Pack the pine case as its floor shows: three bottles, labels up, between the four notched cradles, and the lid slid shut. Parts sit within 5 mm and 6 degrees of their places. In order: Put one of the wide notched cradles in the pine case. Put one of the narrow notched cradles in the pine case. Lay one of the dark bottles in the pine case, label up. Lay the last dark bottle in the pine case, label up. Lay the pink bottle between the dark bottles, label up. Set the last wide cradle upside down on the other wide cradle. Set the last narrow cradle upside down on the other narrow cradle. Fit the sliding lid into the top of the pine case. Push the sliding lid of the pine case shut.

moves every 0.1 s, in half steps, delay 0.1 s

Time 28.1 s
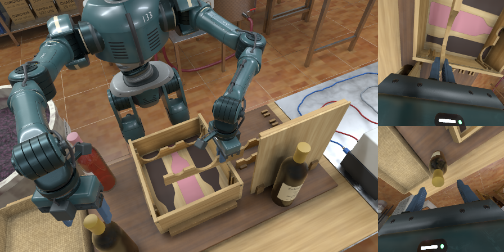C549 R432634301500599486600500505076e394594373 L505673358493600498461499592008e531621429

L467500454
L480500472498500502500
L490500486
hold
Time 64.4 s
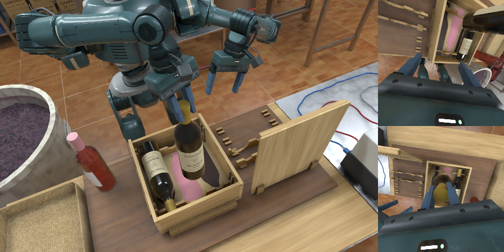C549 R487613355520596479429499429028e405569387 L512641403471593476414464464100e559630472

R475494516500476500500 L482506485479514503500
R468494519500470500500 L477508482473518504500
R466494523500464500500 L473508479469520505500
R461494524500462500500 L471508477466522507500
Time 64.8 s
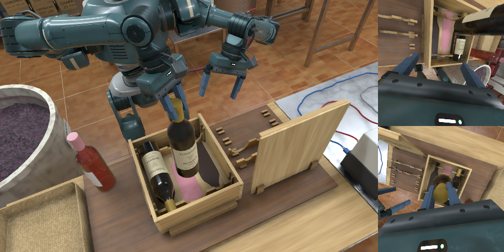C549 R481613358524596484445499416028e396569385 L507643399465586464412456482104e559634475

R461496524500462500500 L469508477466522507500
R464496522500464502500 L471508477466522507500
R464494522500462500500 L471508477469520505500
R463494524500462500500 L471506479469520505500
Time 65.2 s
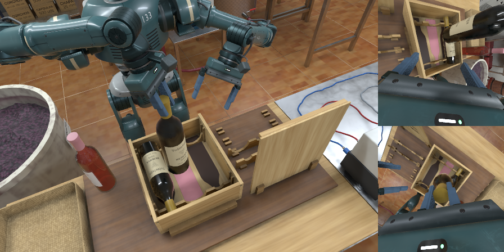C549 R475614362526596489467499406028e388571382 L502645395455576452413451504104e558638479

R463494524500462500500 L471506479466522507500
R465494525500464500500 L471506479466522507500
R467494525500464500500 L473506479466520507500
R468494521500468500500 L471506481467520505500
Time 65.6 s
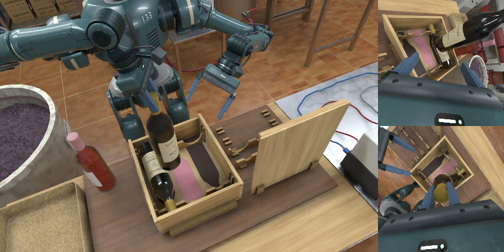C549 R467614368528596498497499400028e378574380 L495646390443559443419452532104e556646483

R471496517500472500500e474506498 L471506481467520505500
R482494513500480500500e482502501 L473504481468522507500
R488494510500488500500e490500500 L473506481468522507500
Re496498501 L473506481467520505500
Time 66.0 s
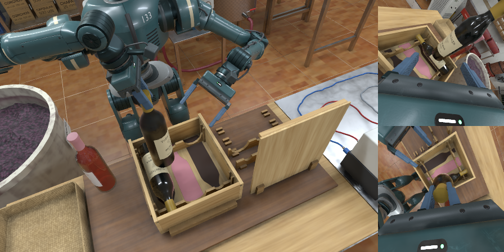C549 R463614370528596503513499401028e374575379 L489648386431542441428458555104e552653483

R498492502 L470506483467520505500
L470504483466522507500
L472506483466522507500
L474506484467520505500
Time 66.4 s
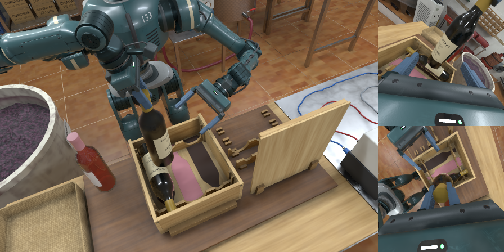C549 R463614371528596503513499401028e374575379 L483649382421525444439471574104e545662480

L472506485467520505500
L472506485467522505500
L474506485467522505500
L476504488471518505500
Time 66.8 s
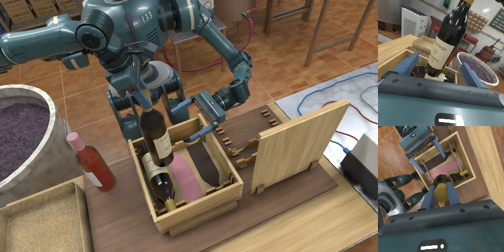C549 R463614370528596503513499401028e374575379 L478651378412509453453488587104e535670474

L479504490475516504500
L485504493481512503500
L490502496488506500500
hold
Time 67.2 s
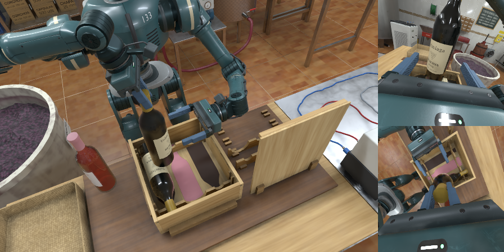C549 R463614370528596503513499401028e374575379 L474652377408501461461499592104e530673470

L500500502498500500500
hold
hold
hold
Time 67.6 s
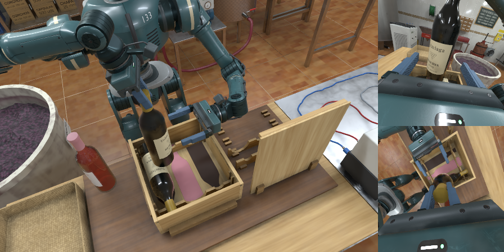C549 R463614370528596503513499401028e374575379 L474652377408501461461500592104e530673470

hold
L500498502
R499490504
L500498502
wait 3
L492500499
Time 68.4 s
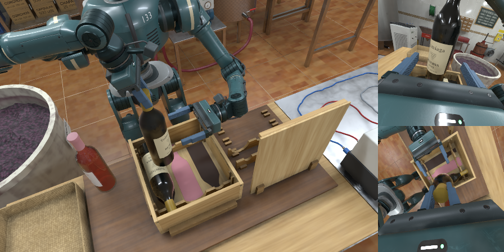C549 R463614371528596503513499401028e374575380 L474651377408501461461500592104e530673470

L483500493
L468502486
L459504481500500498500
L455504478
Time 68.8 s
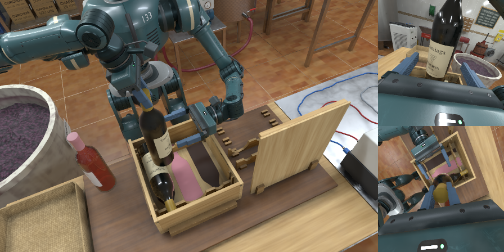C549 R463614371528596503513499401028e374575380 L469652375408501461461500592104e528674468

L455500480
L458500483
L464500486
L475500490
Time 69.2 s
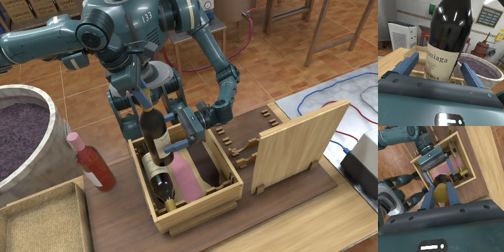C549 R463614371528596503513499401028e374575380 L459652370408501461461500592104e523674462

L485500495
L492500499
hold
hold
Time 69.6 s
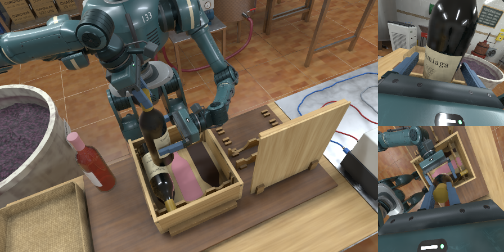C549 R463614371528596503513499401028e374575380 L457652369408502461461500592104e522674461

L500498502500500500460
L500498502500500500460
L500500502500500500460
L500500502500500500460
L500500502500500500460
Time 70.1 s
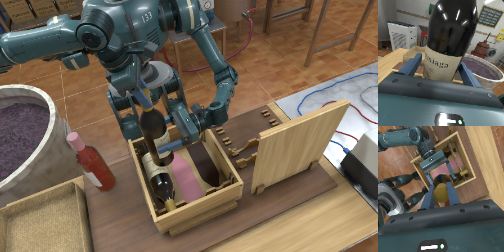C549 R463614371528596503513499401028e374575380 L457652369408502461461500592085e522674461

L500498500500500500460
R498492502 L500498500500500500490
R498492502500498500500 L500498500500500500490
L500500502500500500490
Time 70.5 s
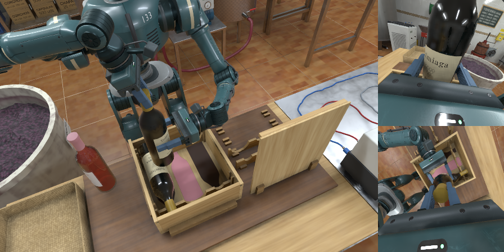C549 R463614371528596502513499401028e374575380 L457652369408502461461500592074e522674461

hold
hold
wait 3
R500498502500500500532
hold
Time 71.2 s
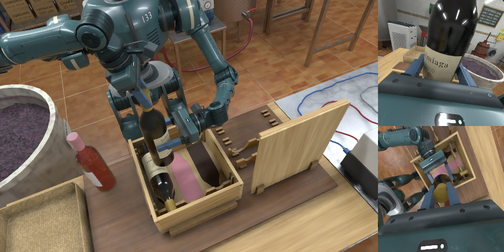C549 R463614371528596503513499401031e374575379 L457653369408502460460500592074e522674461

L500494500500500502500
hold
hold
hold
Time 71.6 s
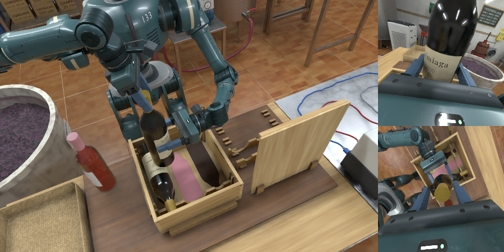C549 R463614371528596503513499401060e374575380 L457653369408502461461500592074e522674461

R500494502 L500492502
R500482502
R498458502 L500494502500498500500
R498430502 L502494502502496498500e513494504
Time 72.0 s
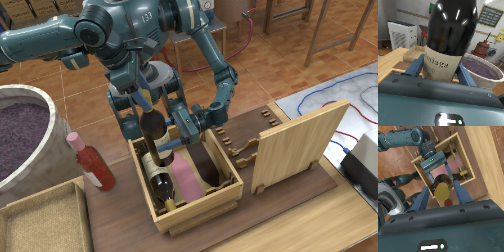C549 R463612371528596503513499401060e375575380 L457653369408502460460500592074e522674461

R484422497 L504496503507492495500
R460442487 L510496502512486490500
R431472474500502500516 L512498502516480487500
R414502469500506502500e430510504 L514496502519476485500
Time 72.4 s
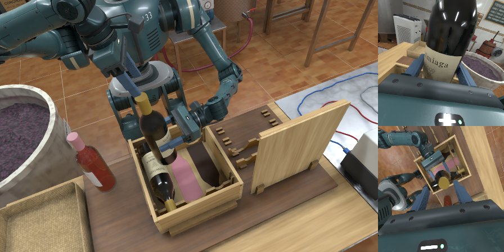C549 R457598369528596503513499401060e374571382 L459653369412511454453496588074e526672462

R405526474501514506500 L515498505521474483500
R408542482500520510500 L517498505521474483500
R411556489502526512500 L517500507521474483500
R414564494502530514500 L517498507521474483500
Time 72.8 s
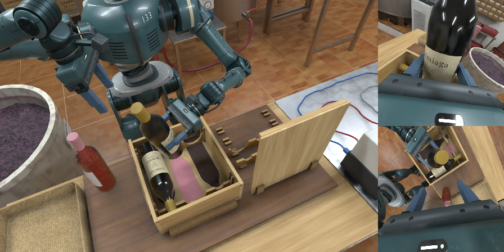C549 R436606364523597500499500400076e355576384 L463655370427533440434490575074e536665464

R412570495503532517500 L517496507521474483500
R411570497504532515500e436528518 L519498507521474483500
R411570497504532515500 L521494508521472481500
R411570497501532516500 L521492508521472481500
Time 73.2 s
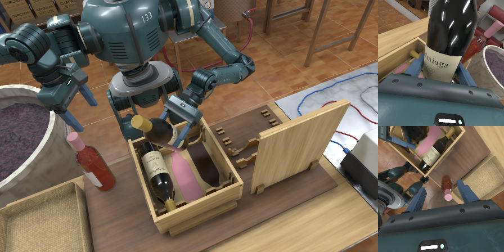C549 R418621363512599499476501403076e341582387 L467655371446553435420489558074e537661459

R417566498502530514500 L519492509521474483500
R429556498502526512500 L519498509521476483500
R445542499502520511500 L520496512519474481500
R464528500501514508500 L520496512521474481500
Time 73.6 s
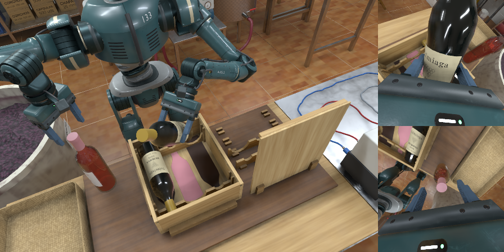C549 R402633363503600499458500409076e332590391 L471655373467570436409493540074e536656451

R479514503499508504500 L520494512521474481500e483480459
L520496512521474481500e479480458
R498500502 L518498513521474481500e481476458
L520500514521474481500e486468461
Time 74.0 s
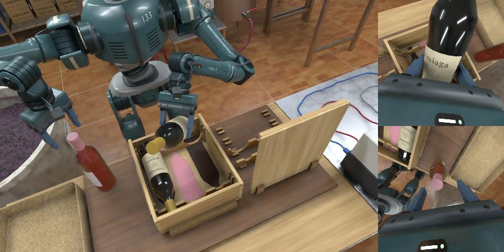C549 R400635363501600499455499411076e331591392 L475656375489583445402502521074e532651442

L520502514521474481500e496456465
L518506513521474481500e507444469
L518512515521474481500e505438468
L520516515521474481500e503442472
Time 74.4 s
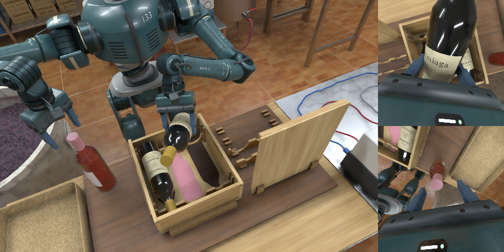C549 R400635363501600499455499411076e331591392 L479658377511590459401513503074e531641435

L520518515521474481500e500444476
L518520515521474481500e492448474
L517520517522474479500e490450476
L517520517522476479500e484452475
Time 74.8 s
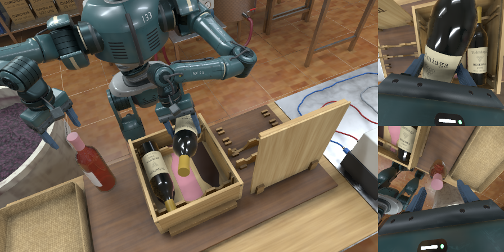C549 R400635363501600499455499411076e331591392 L484664380530593478405528487074e530630430

L515518517521474481500e482454477
L515520517523474482500e478454476
L516518515523474482500e472456475
L516518515521474481500e469464477
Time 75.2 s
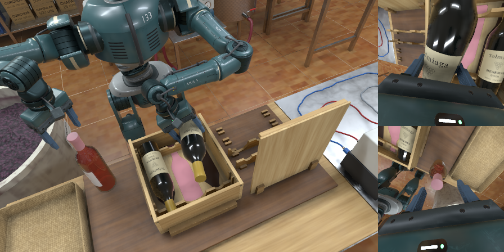C549 R400635363501600499455499411076e331591392 L487670384545589501413544476074e525621425

L513516516519476481500e467472478
L512514514519478483500e467478480
L509508510514484486500e472486485
L505504507510488491500e480486488
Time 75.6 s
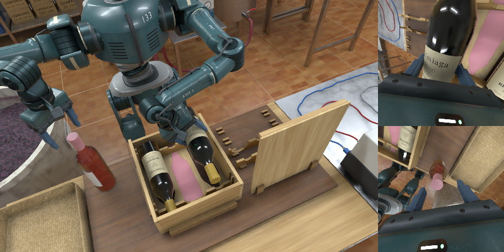C549 R400635363501600498455499411076e331591392 L490674386553583519423556470074e520618422

L501498504505494495500
L500494502
hold
hold
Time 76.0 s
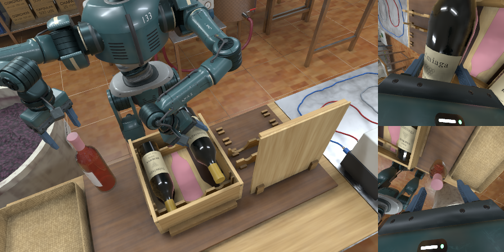C549 R400635363501600499455499411076e331591392 L491675387555580524426560469074e518617421

hold
R502506502 L498498500e498494500
R503512507 L500502500502500498500e494490497
R504522511502502500500e500502500 L502512500e492486499
R504532511e500504498 L504522503e492486497
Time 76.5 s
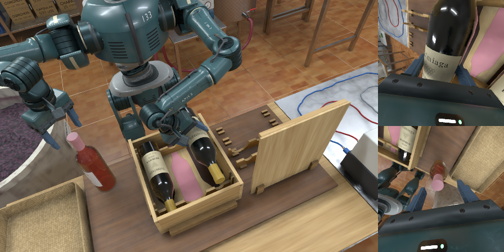C549 R400637364501600499455499411076e331592392 L491677387555580524426560469074e517616421

R507538509502500498500 L502536500e487486494
R503546507 L500550500500498498500e477494490
R500544502 L500554500e481508493
R500536500 L500552500e487522496
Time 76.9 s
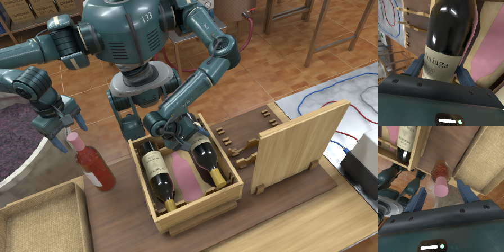C549 R401645365501600500455501411076e330594391 L492686387555580525427561469074e514615419

R500526500 L501546504e492524499
R500514500500500500460 L506536503e494518499
R498506502500500500460 L506528503e500516502
R500502502500500500460 L504526503e500518502
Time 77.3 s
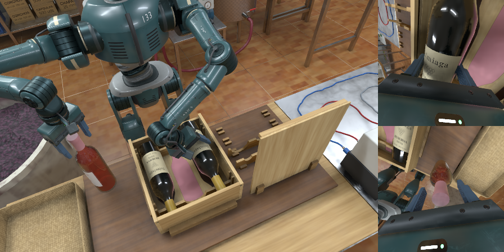C549 R402650365501600500455501411073e330595391 L493696387555580525427561469074e513619419

R500498502498500500460 L504518503e500512502
R500498502498500500460 L502512500e496508499
R498498502500500500460 L500508502e496504499
R498500500500500500463 L498506500e496504499
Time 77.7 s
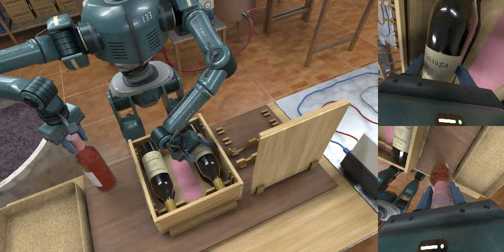C549 R402650365501600500455500411037e330595391 L494701388555580525427561469074e513623420

L500502500e498502500
L500502502e502502502
Le500502500
hold
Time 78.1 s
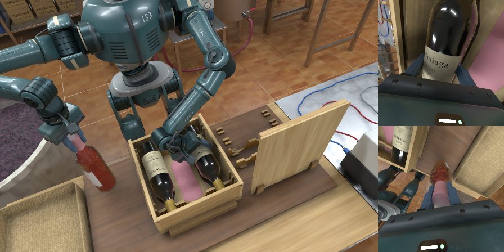C549 R401650365501600500455501411030e330595391 L494702388555580525427561469074e512623419

hold
hold
L498494500
hold
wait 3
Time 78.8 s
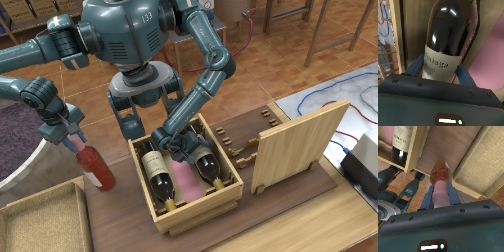C549 R401650365501600500455501411030e330595391 L494702388555580525427561469074e512623419

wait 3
L498494500500500500510
L500500500500500500507
hold
hold
R500500500500500500500
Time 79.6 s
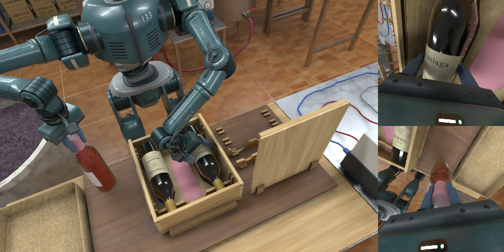C549 R401650365501600500455500411030e330595391 L494702388555580525427561469081e512623419

R500494500 L500504502
R500484500 L500506500
R502470500500496500500 L494498497
R506454499500488500500 L483482495
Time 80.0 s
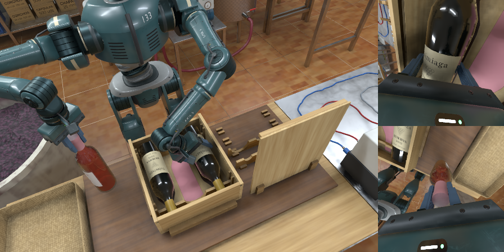C549 R401650365501600501455501411030e330595391 L494703387555579525427561469081e512624419

R512452498498478500500 L473462491
R517450497498468500500 L470446487
R517456497498462500500 L472430487e485458491
R519460497500460500500 L475414490500500502523e487432492
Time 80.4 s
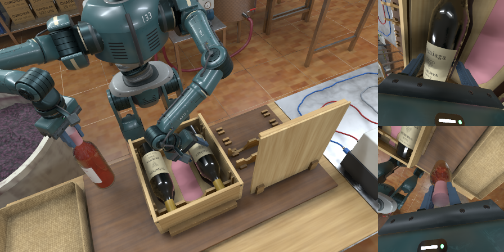C549 R404641364500600500472501404030e334591389 L488694385555580525427561469081e509619418

R519464497500460500500e511486494 L479412494499496504500e492430497
R519464495498460500500e517486493 L484424497501492508500e498436502
R519466497498460500500e519486493 L488448500501486516500e509456506
R521464497500460500500e519482493 L490466500500480522500e523476510
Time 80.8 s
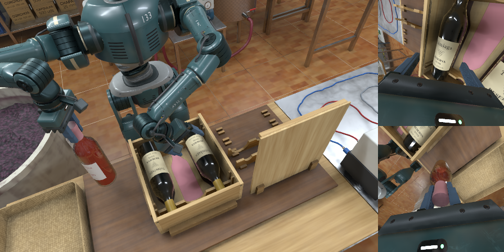C549 R407636364500600501497501400030e336589388 L484680384552581526426558467104e508608417

R520464499500460500500e519484493 L493484503502476527500e531498511
R520466499500460500500e519486493 L493492503501474529500
R520466501498462500500e521486493 L494492501501474529500
R522466504500460500500e521486493 L492490501501474529500
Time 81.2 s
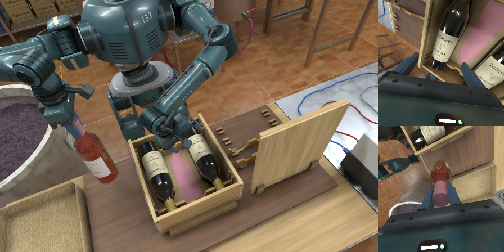C549 R412629363500600500530500405030e342586386 L482674384528589535423543453104e516606420

R522464504500460500500e524486492 L491490503501474529500
R522464502500460500500e521486493 L491490503501474529500
R522466502498460500500e523486494 L492490501501474531500
R522468504498460502500e523486494 L492490501501474531500
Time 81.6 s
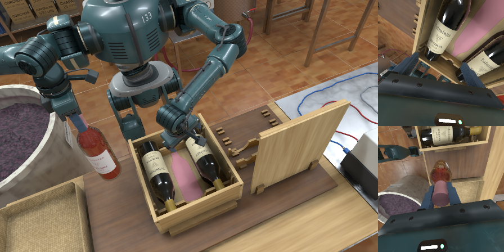C549 R416624363500600501556501417030e346583384 L480672384502592539425527439104e523608424

R526470504500462500500e525486494 L492488501501474529500
R528472505500462500500e525488494 L492488501501474529500
R528474505500460500500e528490493 L492488499501474529500
R530478505498460502500e530490493 L492486499501474529500e534530526
